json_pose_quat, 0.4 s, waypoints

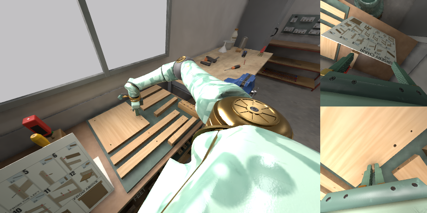R 535 -399 56, 3 3 -100, 73 -68 0, 8. L 494 176 402, 0 0 -100, 0 100 0, 110. Base. Head -56 42. Camera 127 -69 574, 41 -61 -67, -83 -56 0
{"right": {"position": [0.535, -0.399, 0.056], "rotation": [0.007, -0.916, -0.400, -0.019], "gripper": 0.008}, "left": {"position": [0.494, 0.176, 0.402], "rotation": [0.001, 0.000, 1.000, -0.001], "gripper": 0.110}, "base": [0.000, 0.000, 0.000], "head": [-0.977, 0.739]}

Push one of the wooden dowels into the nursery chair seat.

{"right": {"position": [0.537, -0.397, 0.066], "rotation": [0.005, -0.917, -0.400, -0.019], "gripper": 0.021}}
